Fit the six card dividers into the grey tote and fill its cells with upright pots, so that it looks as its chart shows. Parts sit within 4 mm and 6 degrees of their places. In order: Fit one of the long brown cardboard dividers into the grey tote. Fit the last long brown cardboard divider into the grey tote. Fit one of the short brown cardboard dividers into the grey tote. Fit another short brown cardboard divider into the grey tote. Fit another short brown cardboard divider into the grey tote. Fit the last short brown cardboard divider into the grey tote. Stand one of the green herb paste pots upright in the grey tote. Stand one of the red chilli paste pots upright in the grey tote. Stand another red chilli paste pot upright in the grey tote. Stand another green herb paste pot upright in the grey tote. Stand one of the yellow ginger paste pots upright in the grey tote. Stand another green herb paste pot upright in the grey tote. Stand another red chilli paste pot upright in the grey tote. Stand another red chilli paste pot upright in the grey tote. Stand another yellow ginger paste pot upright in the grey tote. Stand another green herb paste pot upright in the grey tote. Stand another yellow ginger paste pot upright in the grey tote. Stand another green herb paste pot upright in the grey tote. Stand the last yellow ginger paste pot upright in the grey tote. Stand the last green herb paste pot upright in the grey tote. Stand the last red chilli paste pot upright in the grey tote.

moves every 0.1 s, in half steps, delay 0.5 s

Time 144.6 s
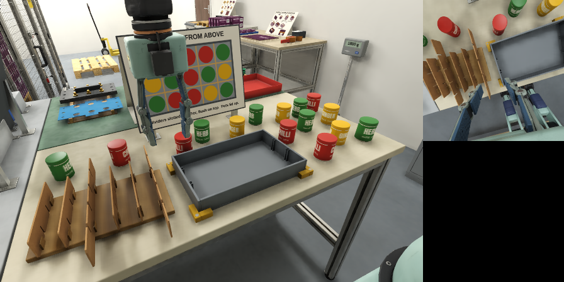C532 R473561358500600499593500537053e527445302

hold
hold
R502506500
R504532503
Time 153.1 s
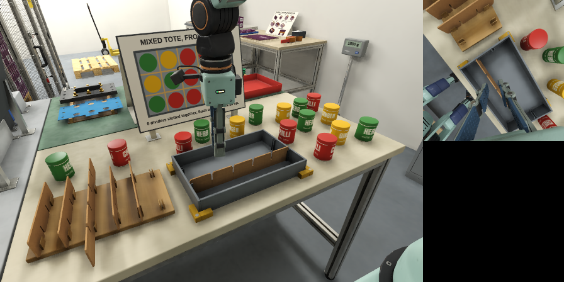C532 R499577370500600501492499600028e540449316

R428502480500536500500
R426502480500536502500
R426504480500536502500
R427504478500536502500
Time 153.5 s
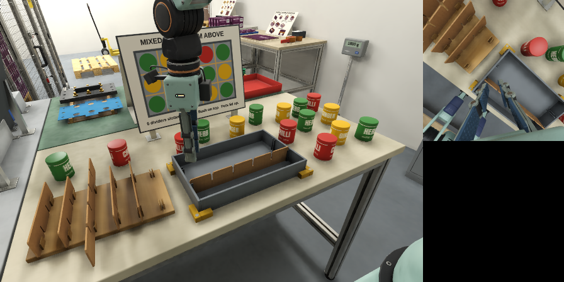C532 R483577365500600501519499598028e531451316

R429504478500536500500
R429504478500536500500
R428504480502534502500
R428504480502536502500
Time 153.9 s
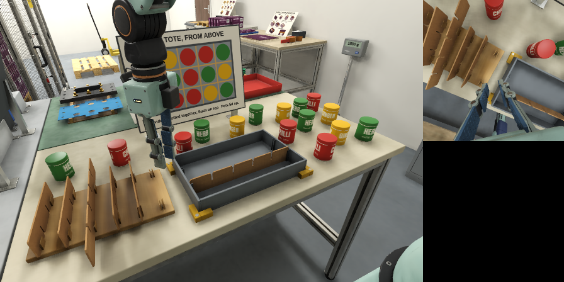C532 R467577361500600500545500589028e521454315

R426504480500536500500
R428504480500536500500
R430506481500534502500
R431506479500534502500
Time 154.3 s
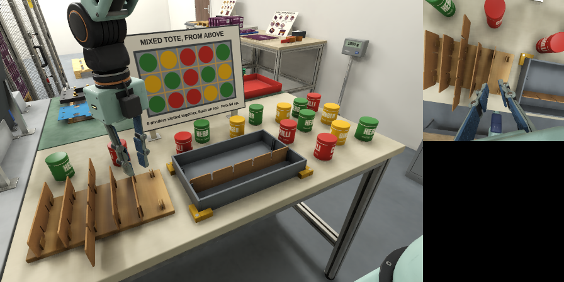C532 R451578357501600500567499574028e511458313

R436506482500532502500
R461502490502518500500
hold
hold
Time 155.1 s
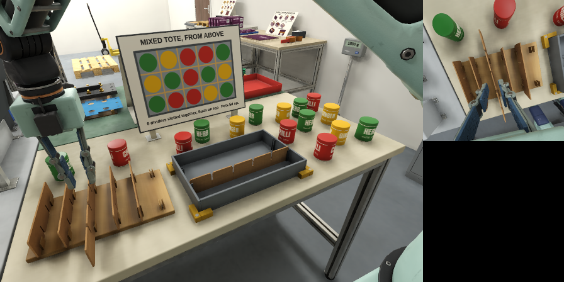C532 R424580349500600501593499537028e493471309

R505552497
R502560498
R500550500
R500534500
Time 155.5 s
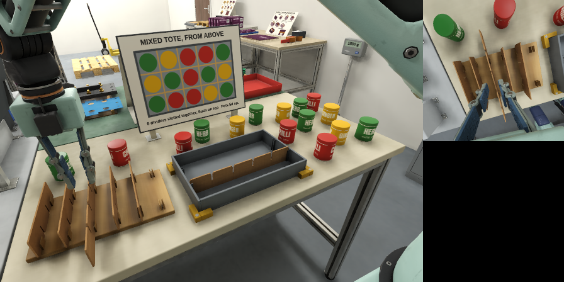C532 R424580349500600501593500537028e493471308

R500520500
hold
hold
R500500500
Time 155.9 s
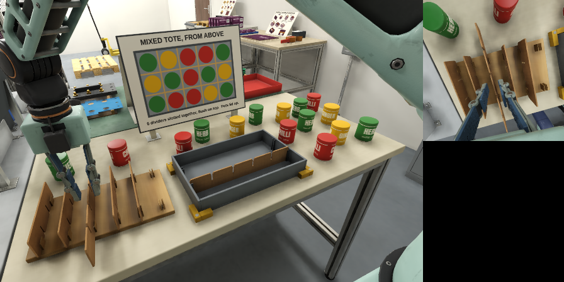C532 R425590349500600501593500537028e491474310

R500500500500500500472
hold
hold
hold
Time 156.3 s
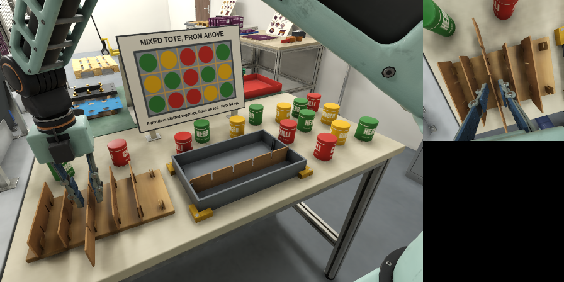C532 R425594349500600501593500537028e489477311

hold
hold
hold
hold
R500488500
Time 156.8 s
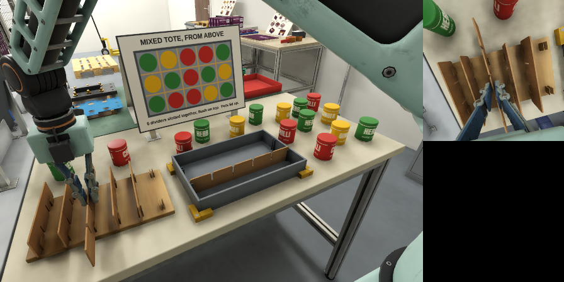C532 R425594349500600501593500537004e489477311

R500470500
R500442500
R500414500
R515414505500492500500
R536440516498478500500
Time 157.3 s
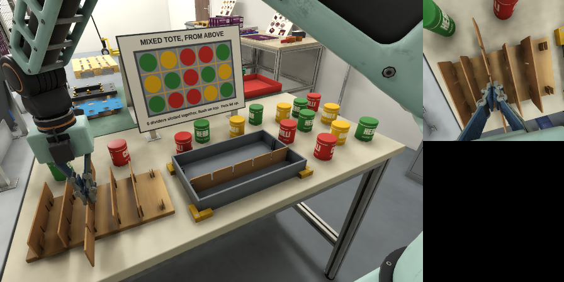C532 R425594349500600501593500537002e489477311

R555468525498468498500
R564484531500464498500
R566490531500464500500
R568494531500464500500
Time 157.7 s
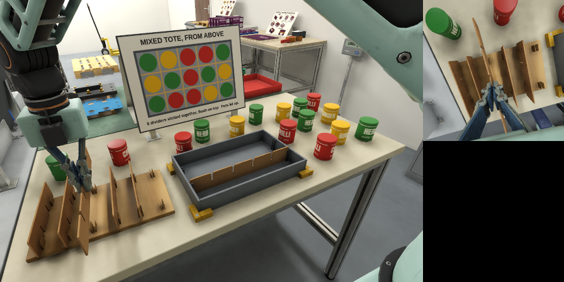C532 R425582349499600501593500537002e493471309

R568498533500464500500
R566498531500464498500
R568498531500464498500
R566500531500466498500
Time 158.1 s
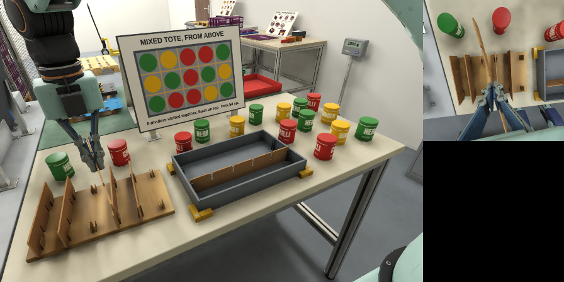C532 R435573354500600501583500556002e502463310

R568502531500466500500
R568502531498464500500
R570500533500464498500
R566502533500466498500
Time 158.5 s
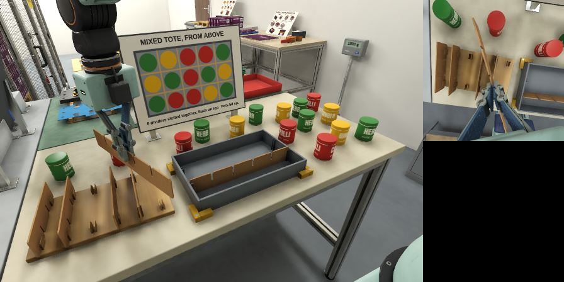C532 R450572360499600501565500576002e511458313

R566504531500464500500
R568504533500464500500
R570502534500464500500
R568504531500464498500
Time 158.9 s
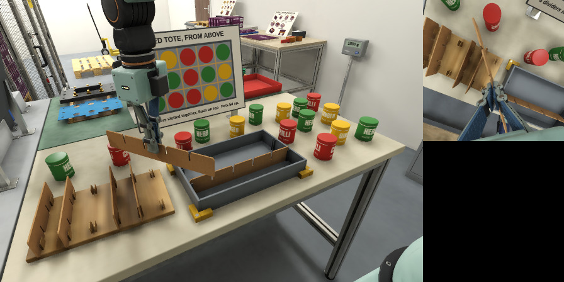C532 R465572367499600500542500591002e521455316

R568504531500464498500
R568504533500464500500
R568504533500466500500
R568506531500464500500
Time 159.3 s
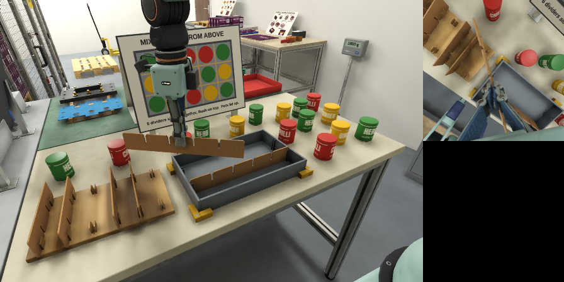C532 R480573374499600501516500599002e529453319

R566506531500464500500
R564506531500466500500
R547504524502476500500
R523500510502488498500
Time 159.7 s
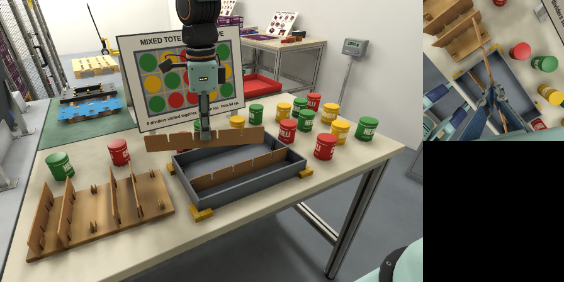C532 R495574381500600500489500599002e537453322

R504498501
hold
hold
R495528503498500500500
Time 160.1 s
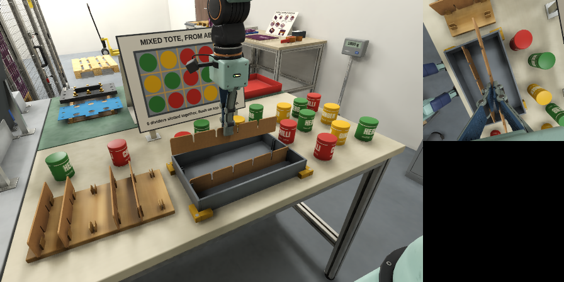C532 R509575388499600500463500593002e545454325

R491552507
R493554505
R498540502
R500532500
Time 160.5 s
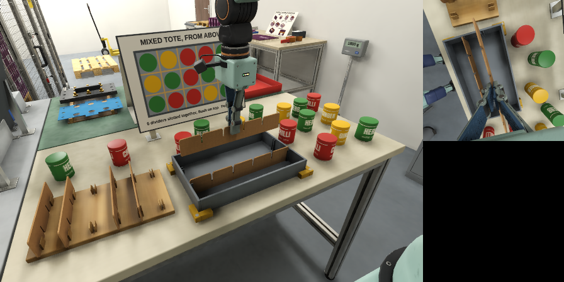C532 R512575389500600501458499591002e546454325

R500532500
R500528500
R500524500
R500520500
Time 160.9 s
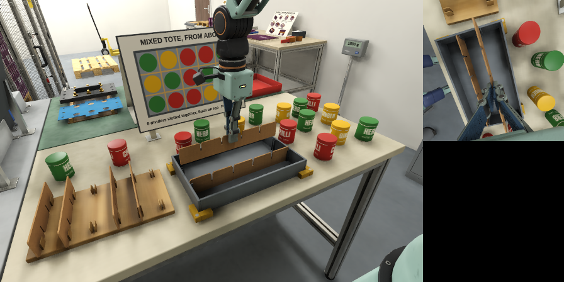C532 R511584390501600500458501591002e545458330

R500520500
R500520500
R500518500500500500522
R500510500
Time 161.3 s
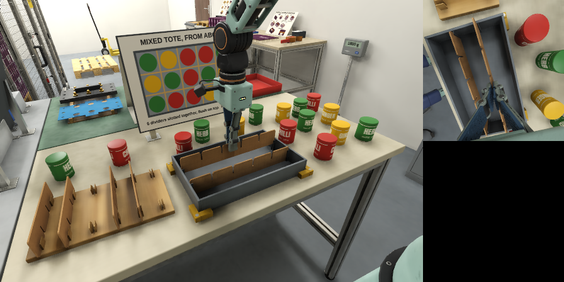C532 R511590390500600500458500591002e544461333

hold
hold
hold
hold
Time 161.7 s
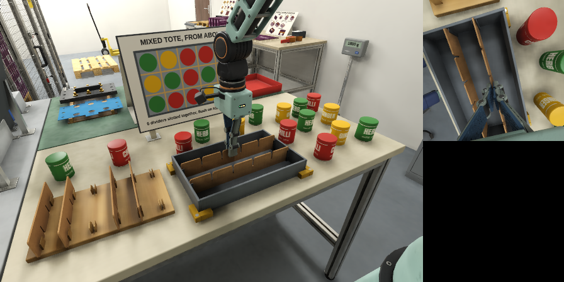C532 R511595390500600500458500591002e543463336

hold
hold
R500478500
R500456500
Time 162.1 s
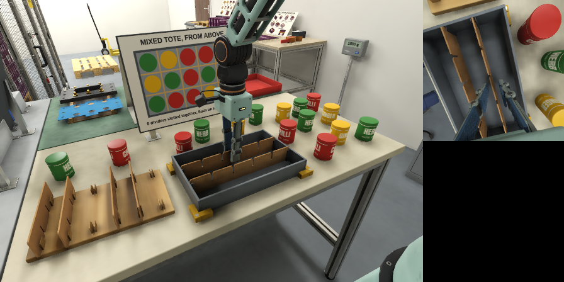C532 R511596390500600500458500591028e543464336

R500434500
R498428498500502500500
R485440492498514500500
R470462483498528500500
R457478479498536500500
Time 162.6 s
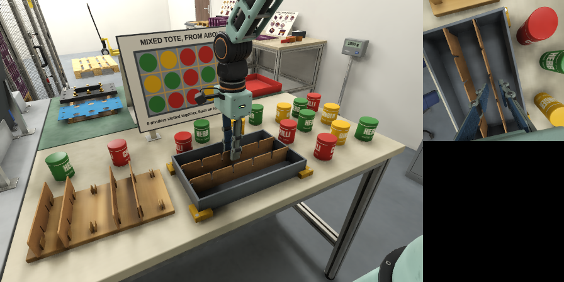C532 R511593390500600500458500591028e543463335

R451486476500536500500
R451494476500536500500
R451498476500536500500
R451498476500536500500
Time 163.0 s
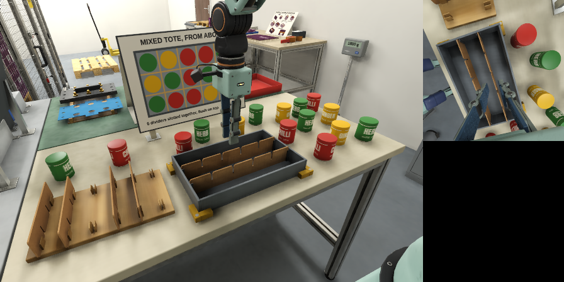C532 R509580389500600500465500594028e544457329

R450498474500536500500
R450500474500536500500
R451502476500536500500
R451502476500536500500
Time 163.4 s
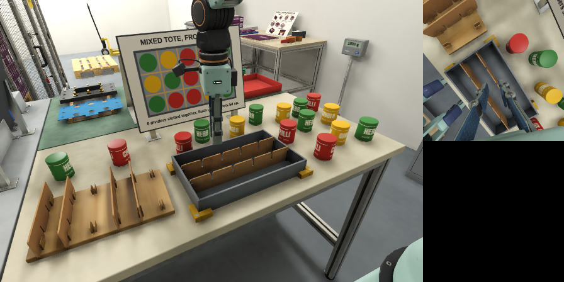C532 R499577384500600500491500600028e539455325

R449502476500536500500
R450502474500534500500
R452504474500534500500
R451504476500536500500
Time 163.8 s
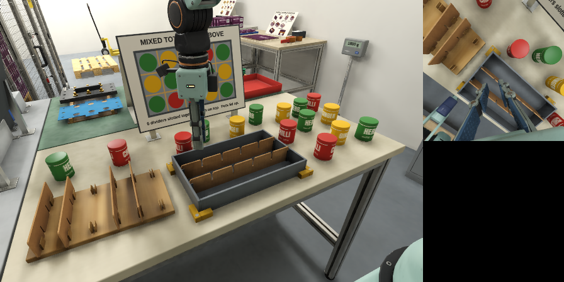C532 R488577378500600500519500598028e532454322

R451504476500536500500
R451504476500536500500
R451504476500536502500
R449504476500534502500
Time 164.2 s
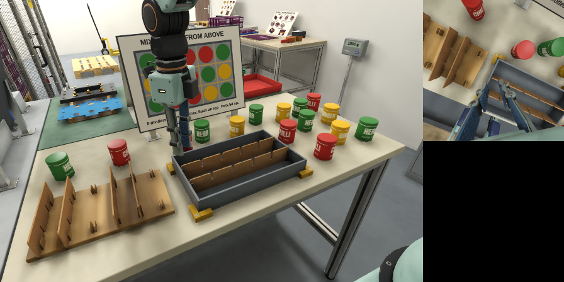C532 R477577373501600500544499590028e525455319

R452506474500536500500
R451506476500536500500
R451506476500536500500
R451504476500534500500
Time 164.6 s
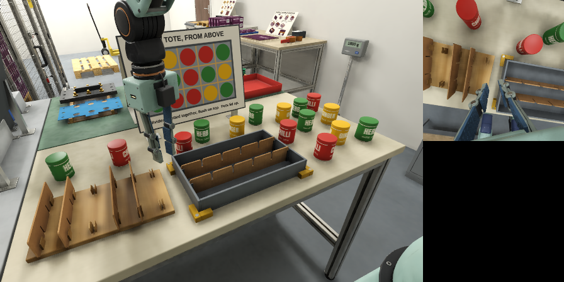C532 R466578368501600500567499574028e517457317

R455504477500532500500
R474504486500520500500
R491502494
hold
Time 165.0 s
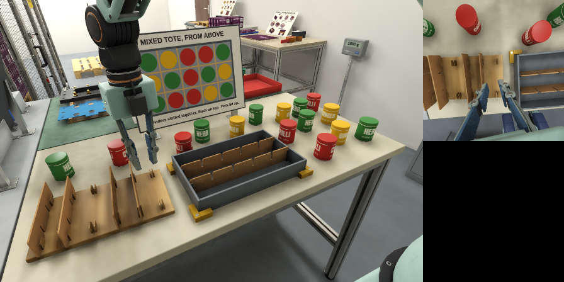C532 R455579362500600500584500554028e510459314

hold
R502526498502500500500
R504552499
R502560498
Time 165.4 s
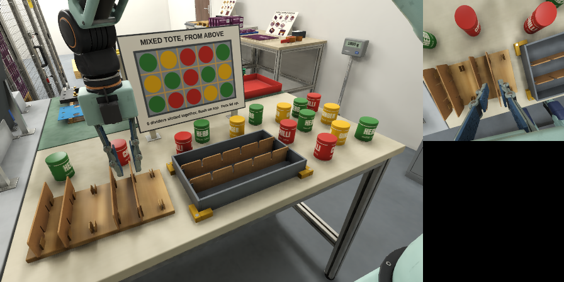C532 R448580358501600500593499537028e504462311

R502548500500500502500
R502532500
R500518500
R498510500
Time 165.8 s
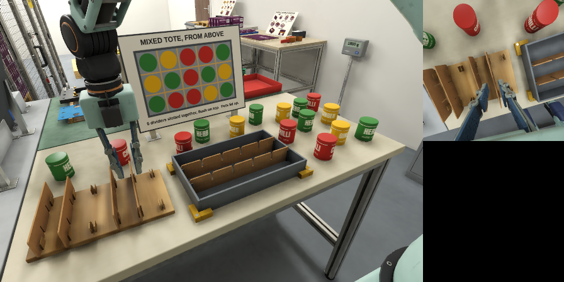C532 R448584358501600501593499537028e504462312

hold
hold
R500498500500500500472
hold
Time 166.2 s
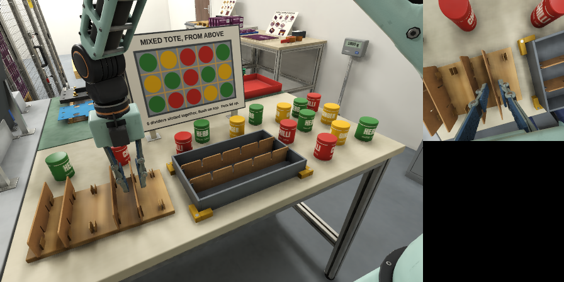C532 R448593358500600501593500537028e501467314

hold
hold
hold
hold
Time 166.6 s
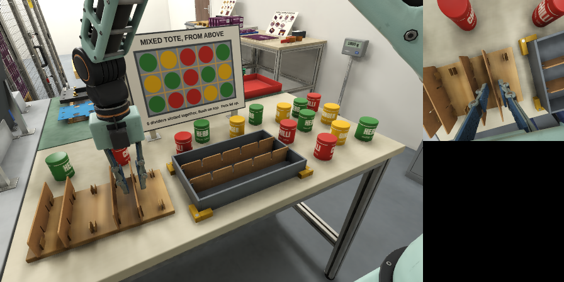C532 R448594358500600501593500537028e501467315

R500498500
R500480500
R500456500
R500428500
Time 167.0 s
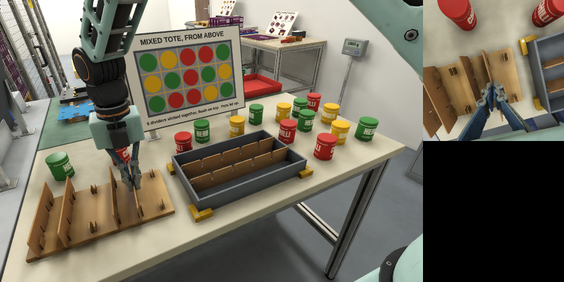C532 R448594358500600501593500537002e501467315

R506410501
R531420509500498500500
R558446517
R579472525500498498500
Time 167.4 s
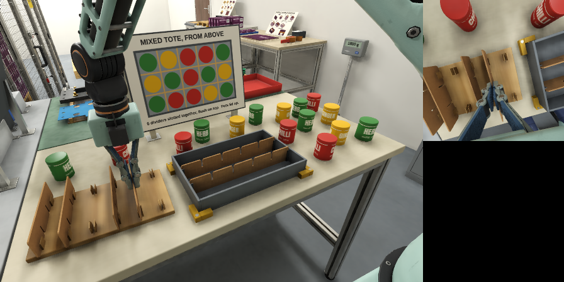C532 R448591358500600501593500537002e501466314

R587492528500496498500
R590502531
R592506531498498500500
R591508529500498500500
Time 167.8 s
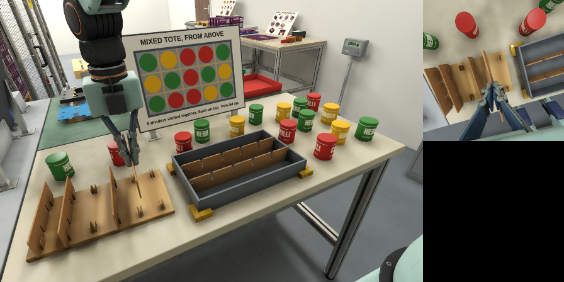C532 R452574359499600501593500538002e508458310

R589510528500496498500
R579508527
R567510523500498498500
R541506513
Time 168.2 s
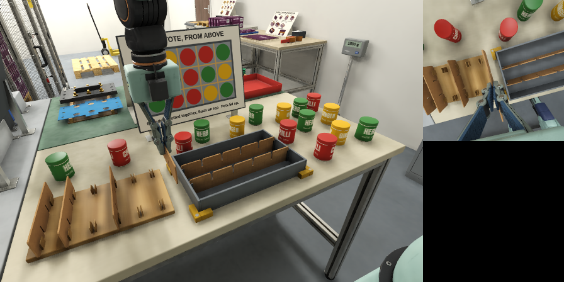C532 R471572365499600501592500539002e518452310

hold
hold
hold
R500522502498500500500
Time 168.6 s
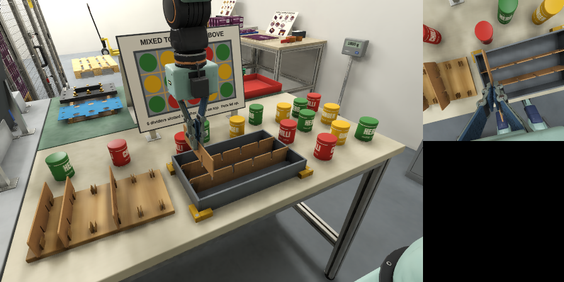C532 R490574371500600501591500541002e526450312

R500544502
R500548502
R500538500
R500530498
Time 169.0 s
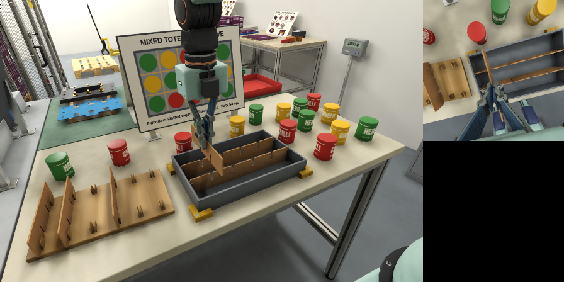C532 R493575372500600501591499542002e528449312

R500528500
R500526500500498500500
R500524500
R500522500
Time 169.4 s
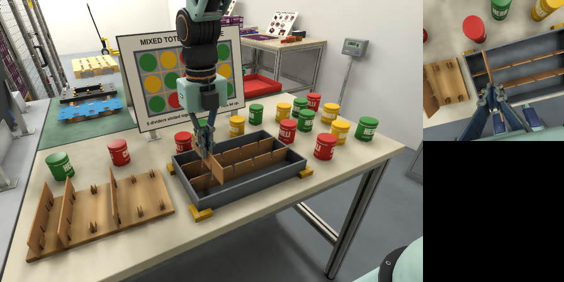C532 R493583373500600500591500542002e526453316

R500520500
R500518500
R500518500
R500518500
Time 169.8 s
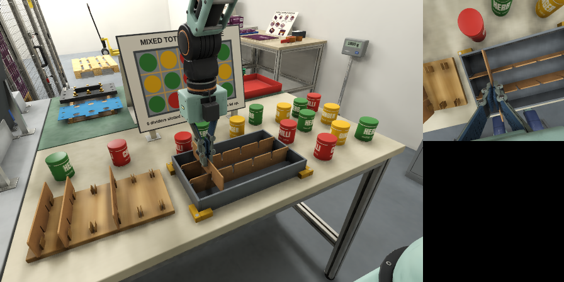C532 R493589373500600500590500543002e524455319

R500516500500500500522
hold
R500502500
hold
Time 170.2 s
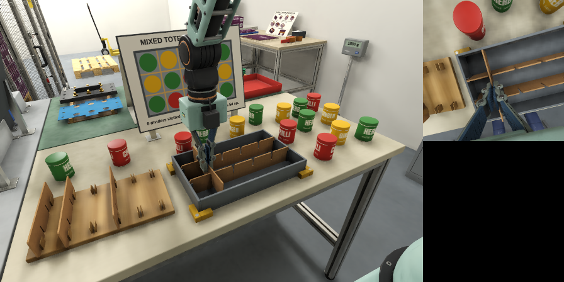C532 R493593373500600500590500543002e523457321

hold
hold
R500478500
R500456500
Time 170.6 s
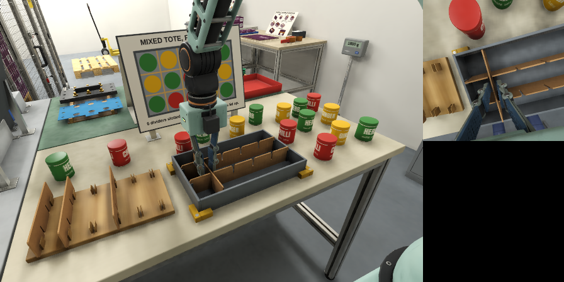C532 R493596373500600500590500543026e522459323

R500436498
R494428497
R469438489500502500500
R438456480
R417476472500502500500
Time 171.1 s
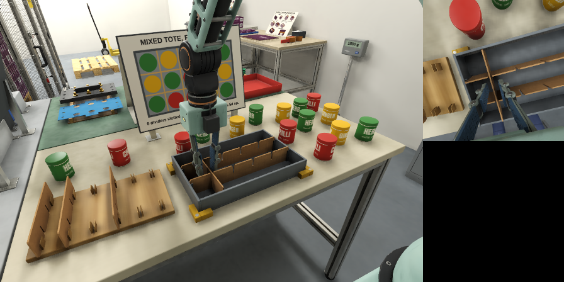C532 R493594373500600500590500543028e522458322

R410492469500504500500
R406500467
R408504469500502500500
R408506469500504500500
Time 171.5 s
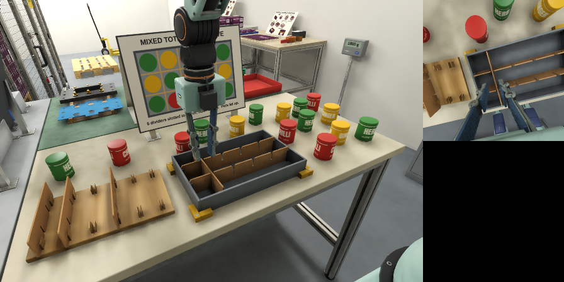C532 R490580371500600501591500542028e525452315

R408508469
R408510469500502502500
R412510470500502502500
R419508473500502500500
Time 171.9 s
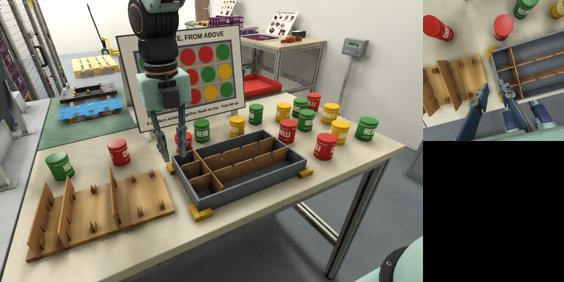C532 R471577365500600501592500540028e517454312

R433508475500502500500
R460506485
hold
hold
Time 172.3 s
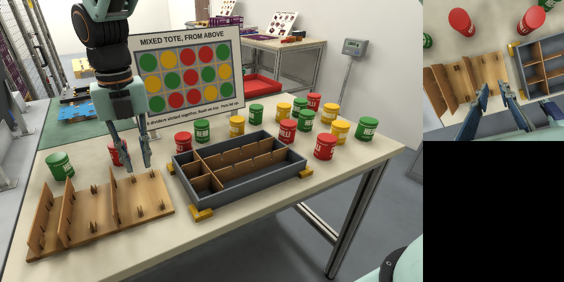C532 R451579358501600501592499538028e507460311

hold
R500526500500500502500
R498552500
R500560500
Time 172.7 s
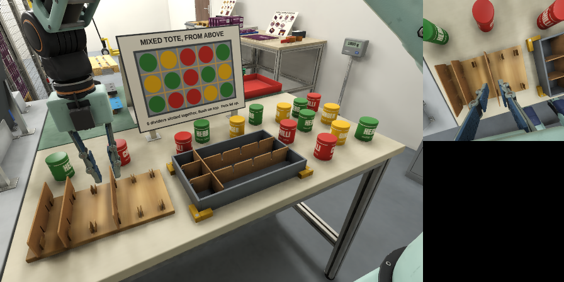C532 R437580353501600501593499537028e498466309

R500548500
R500530500
R500518500
R500508500
